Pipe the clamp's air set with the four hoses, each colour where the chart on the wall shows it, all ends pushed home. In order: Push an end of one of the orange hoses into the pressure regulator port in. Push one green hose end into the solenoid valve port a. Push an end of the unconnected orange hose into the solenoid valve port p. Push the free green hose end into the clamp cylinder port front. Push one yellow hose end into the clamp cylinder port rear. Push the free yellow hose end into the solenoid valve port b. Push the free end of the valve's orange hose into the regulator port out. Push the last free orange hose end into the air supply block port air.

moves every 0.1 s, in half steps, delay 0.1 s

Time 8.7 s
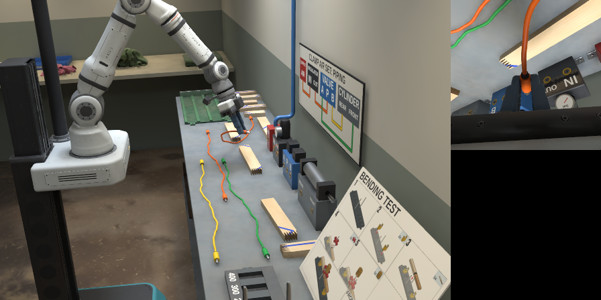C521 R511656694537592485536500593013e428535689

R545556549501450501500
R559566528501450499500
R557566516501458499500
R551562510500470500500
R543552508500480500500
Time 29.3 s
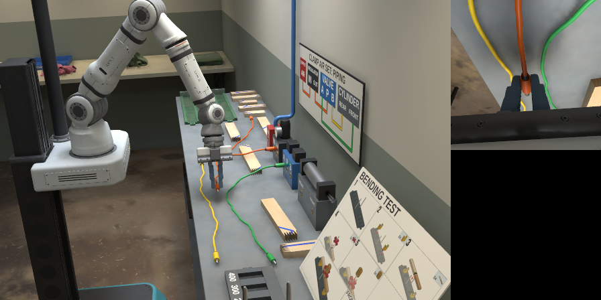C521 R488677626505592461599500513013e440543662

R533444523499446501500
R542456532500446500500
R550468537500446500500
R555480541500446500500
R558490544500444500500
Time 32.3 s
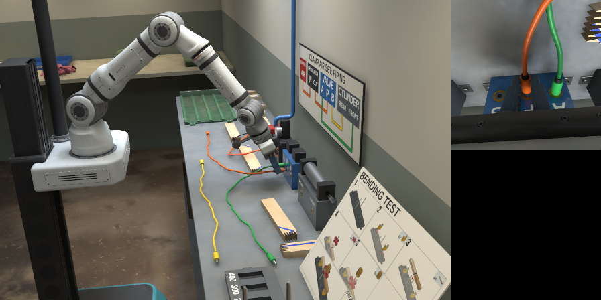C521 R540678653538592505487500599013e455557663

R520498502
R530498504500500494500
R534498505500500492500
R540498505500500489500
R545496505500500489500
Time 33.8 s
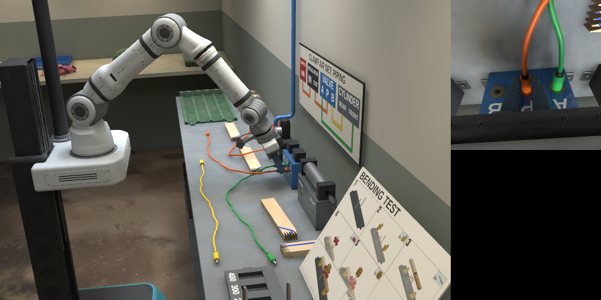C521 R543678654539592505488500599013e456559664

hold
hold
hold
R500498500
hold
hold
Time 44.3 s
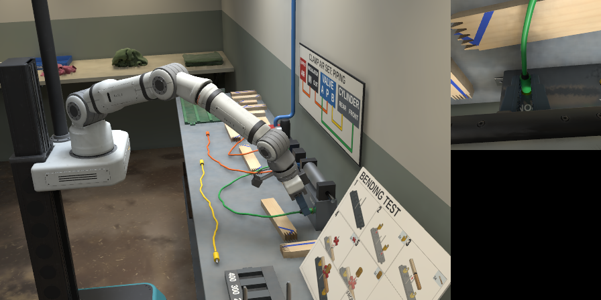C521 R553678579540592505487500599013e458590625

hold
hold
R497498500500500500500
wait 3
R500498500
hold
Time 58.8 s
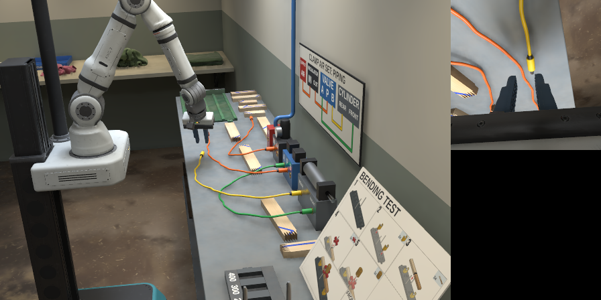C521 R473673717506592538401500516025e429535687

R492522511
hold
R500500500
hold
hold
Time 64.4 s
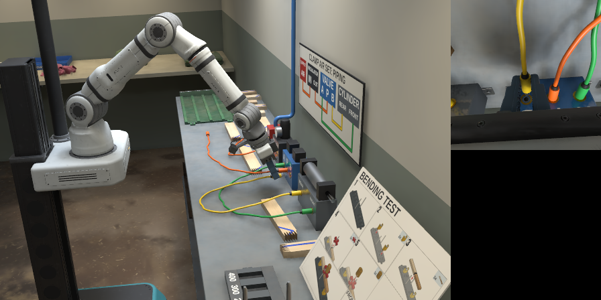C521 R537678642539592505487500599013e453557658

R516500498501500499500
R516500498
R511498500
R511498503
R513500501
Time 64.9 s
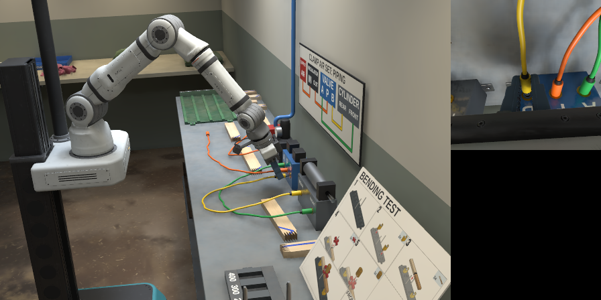C521 R541678642539592505487500599013e455559657

R513500501
R517498502
R523498502500502497500
R530498504500500494500
R533498504500500492500
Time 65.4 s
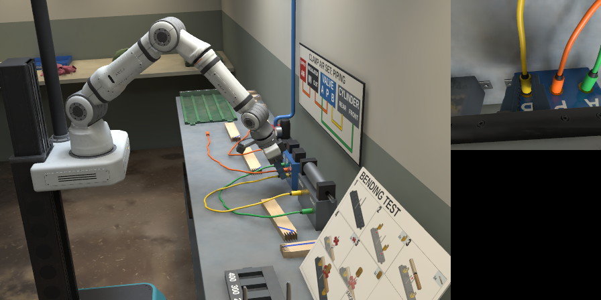C521 R543678642538592505488500599013e456561658

R540496505500500489500
R544496506501500487500
R540494505
R537492505
R527494504500500492500
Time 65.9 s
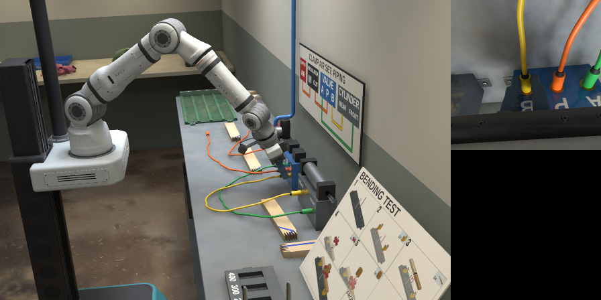C521 R545678642539592505488499599013e457562658

R513496501498500496500
R503498500499500499500
R496498499
R493498499500500500500
hold
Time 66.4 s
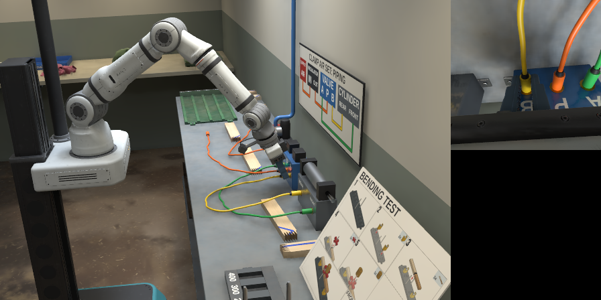C521 R545678642539592505488500599013e457561658

hold
R497498500500500500500
hold
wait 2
R500498500
hold
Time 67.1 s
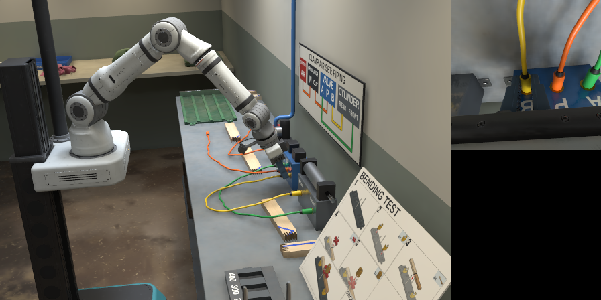C521 R545678642539592505488500599013e457561658

hold
hold
R500498500500500500517
hold
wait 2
R497500500
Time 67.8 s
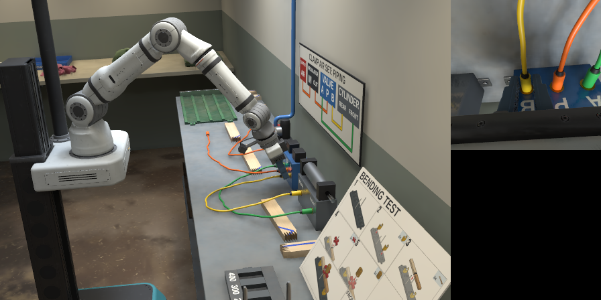C521 R545678642539592505488500599023e457561658

hold
hold
R493488499
R482470499500498500500
R468450508500492500500
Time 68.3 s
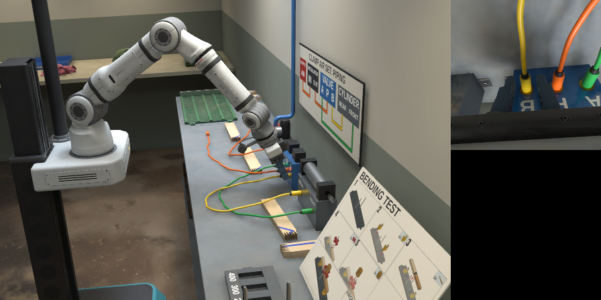C521 R544677642539592505488500599030e456560658

R458438524500486500500
R452444551500478500500
R445462583501470501500
R444480604501466501500
R447494613500464500500
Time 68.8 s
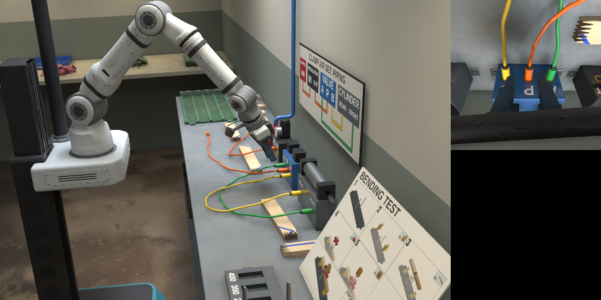C521 R533664653538592511472500596030e445547663

R449502614500464500500
R449504617500464503500
R449504617501464501500
R450504616500464500500
R449504614500464500500
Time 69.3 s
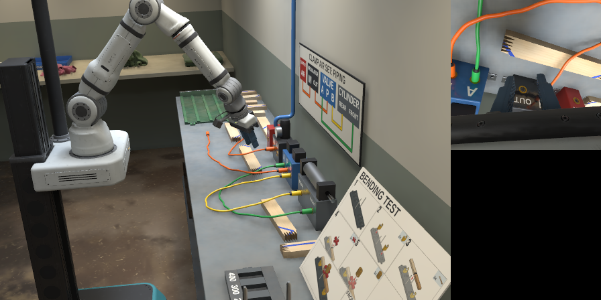C521 R519664684532592523442500581030e439541675

R449504614501464501500
R447504616501464501500
R447504616500464500500
R449502614500464500500
R447502613501464501500
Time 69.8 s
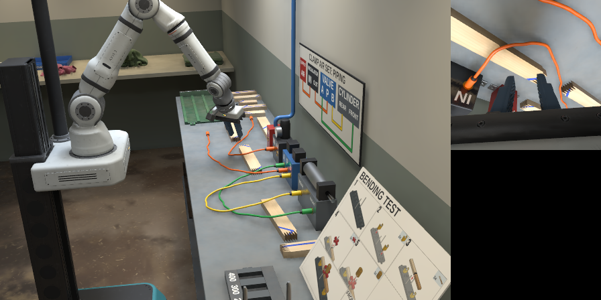C521 R505666716523592531418501557030e435538688

R447504613501464501500
R447504613501464501500
R447504613501464501500
R447504613501464499500
R449506611501464499500
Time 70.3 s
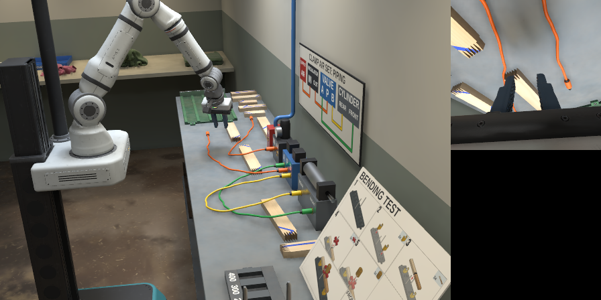C521 R491667746510592537404500527030e432539702

R447512610501466501500
R454522597501470501500
R462534580500474500500
R473538560500480500500
R484536540501488501500
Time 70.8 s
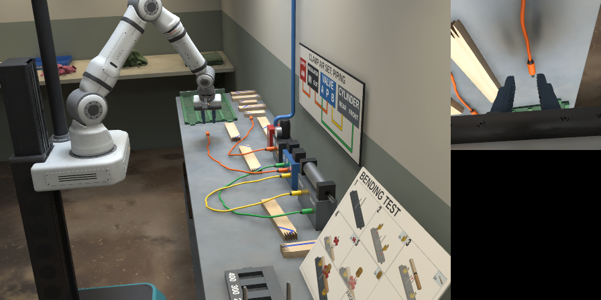C521 R477673775498592538400500495030e432547720

R492526520501494501500
hold
hold
R499500499
hold
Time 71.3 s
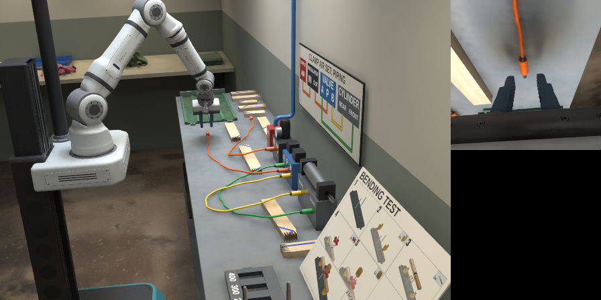C521 R475677779496592539400500491030e434549722

R500502500
R502508504
R502518507
R503528508501502499500
R502532507
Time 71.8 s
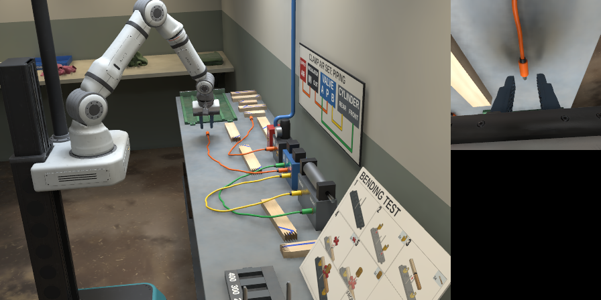C521 R475679780496592539400500491030e435551723

R500530503500502500500
R501526501
R501522501
R500514500
R500506500
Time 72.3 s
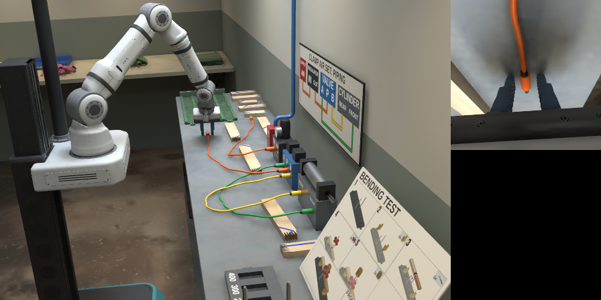C521 R476687781497592539400500492030e438556727

hold
hold
R499502499500500500470
hold
hold
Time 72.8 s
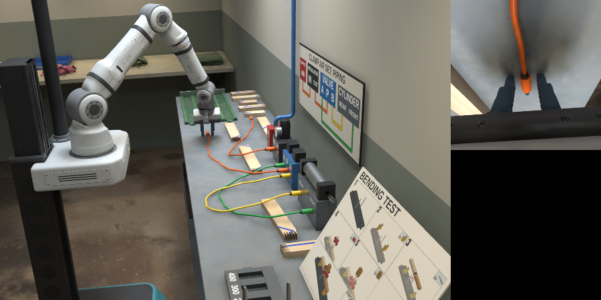C521 R476688781497592539400500492030e438556727

hold
R504502501
hold
R500498500
R503480497500502500500
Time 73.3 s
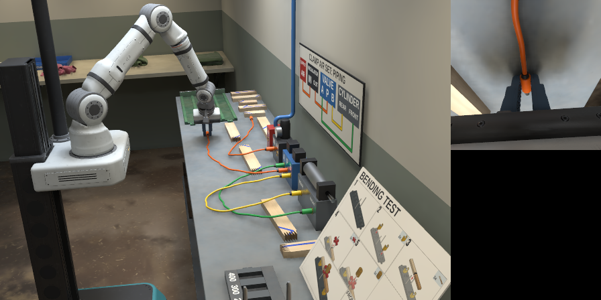C521 R476688781497592539400500492013e438556727

R504454490500506500500
R508430477500514500500
R513420463500522500500
R523420439500530500500
R531426416499536501500
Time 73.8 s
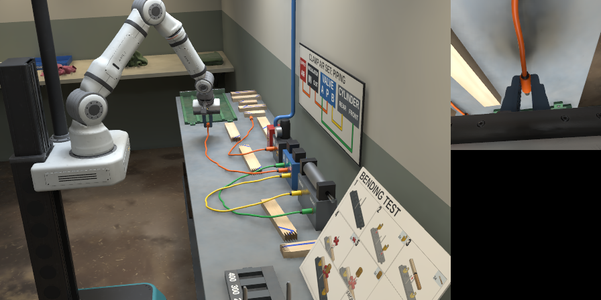C521 R478674776501592540400500502013e432547719

R537440397497540500500
R540452389499540499500
R540460386500540500500
R541464385499540501500
R541464385497540500500
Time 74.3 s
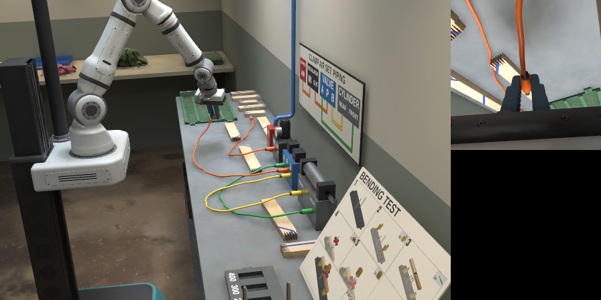C521 R487659749515592537407500538013e424535701

R540464383499542499500
R540464383499542499500
R540466383499540501500
R540466383499540501500
R543470383497540500500
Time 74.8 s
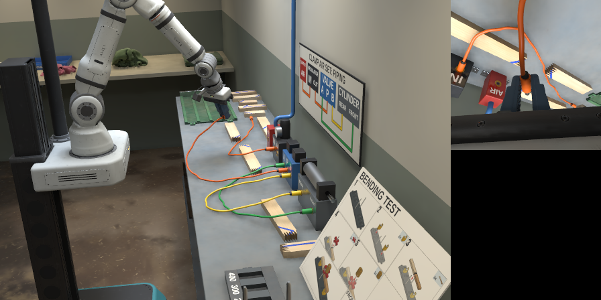C521 R498649718527592528428500569013e418529687

R551486386499540499500
R561512398500540500500
R569554433499540501500
R571586469497540500500
R568602496499540499500
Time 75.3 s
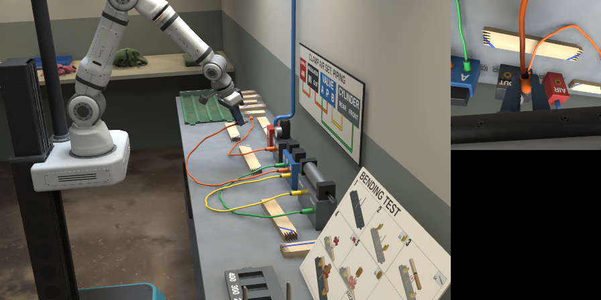C521 R512650691535592516459499591013e425532680

R562600507499536499500
R554586510499526499500
R545570510501518499500
R534552508
R523536505500504500500
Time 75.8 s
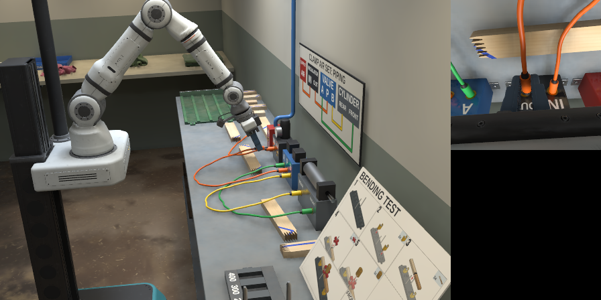C521 R528673691538592505486500599013e447547684

R510518504
hold
hold
hold
R506500497
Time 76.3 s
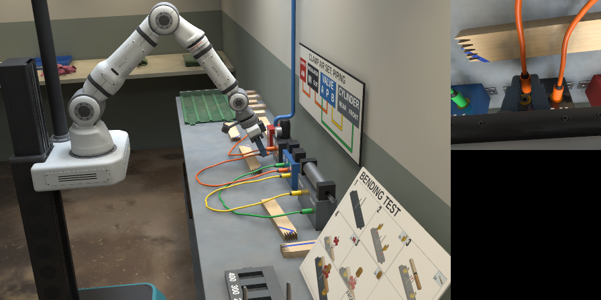C521 R531678692538592504488500599013e451552685

R511500494501498499500
R514500494
R514498494
R513498498499500499500
R511500500
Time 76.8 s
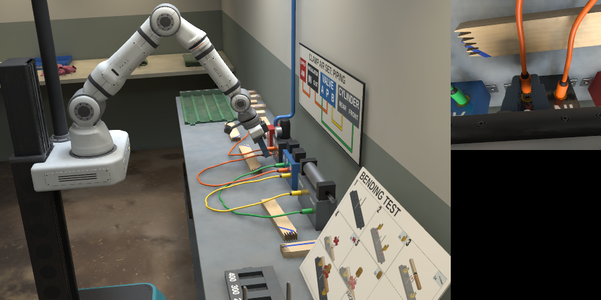C521 R534678691539592505487500599013e452553684

R511500503
R513498501
R516498501
R520498502500500497500
R526498502501500493500
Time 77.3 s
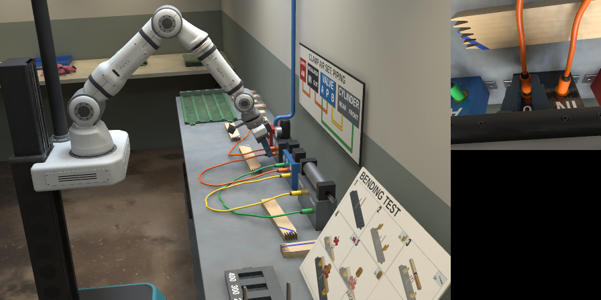C521 R537678691538592505487500599013e454554684

R530498504
R538498503501500490500
R540496505
R537494505500500489500
R535492503
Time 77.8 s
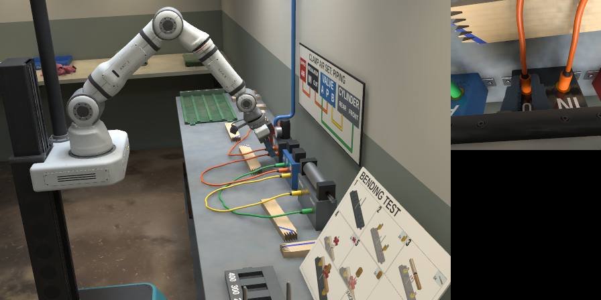C521 R539678691539592505487500599013e455556685

R524494501500500492500
R511496500501500496500
R501498499500500497500
R493498499499500499500
R491498497500500500500
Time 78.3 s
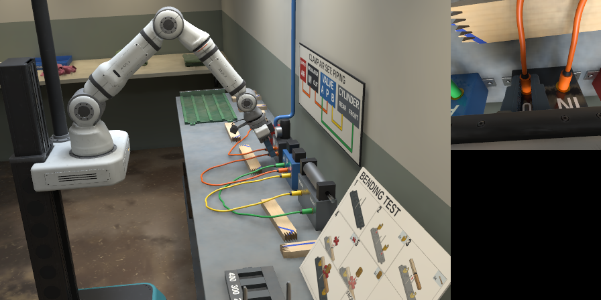C521 R539678691539592505487500599013e454555684

hold
hold
R497498500500500500500
hold
hold
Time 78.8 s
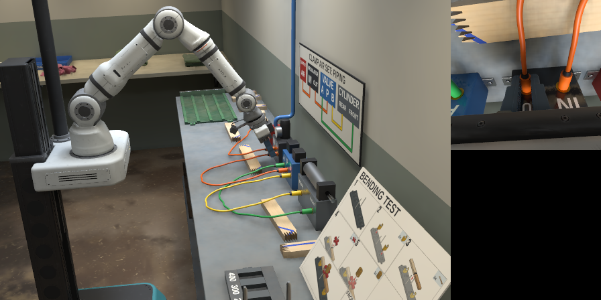C521 R539678691540592505487500599013e454555684

hold
R500498500
hold
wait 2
R500498500500500500512
hold
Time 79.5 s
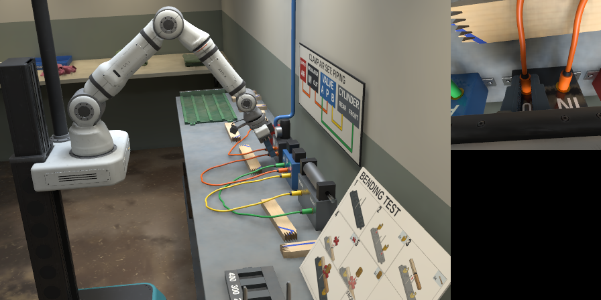C521 R539678691539592505487500599013e454555684

hold
hold
R497500500
R490488499
R480470498500498500500
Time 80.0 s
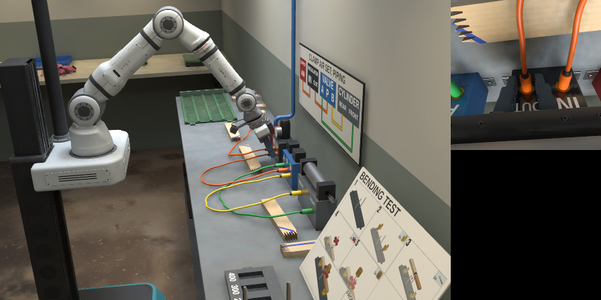C521 R538678691539592505487500599025e454555684

R469450509500492500500
R464438526500486500500
R466444559500478500500
R470462593499468501500
R476482615499462501500
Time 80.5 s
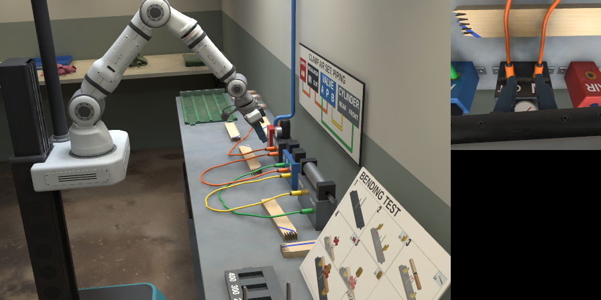C521 R530665700539592510474500597025e444545686

R480496625501462501500
R483502625501462501500
R483504625500462500500
R482504626500462500500
R482502626501462501500
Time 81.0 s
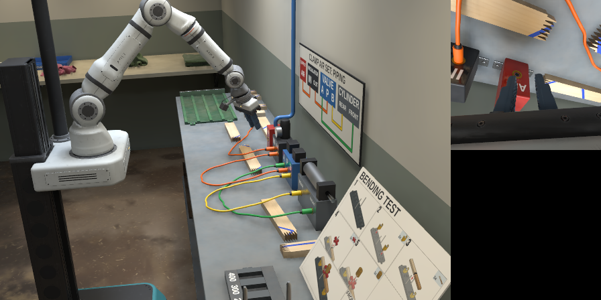C521 R525664734532592522442501581025e442546698

R482502623501460501500
R482504623501460499500
R482504623501462499500
R482504623500462500500
R482504623501462501500
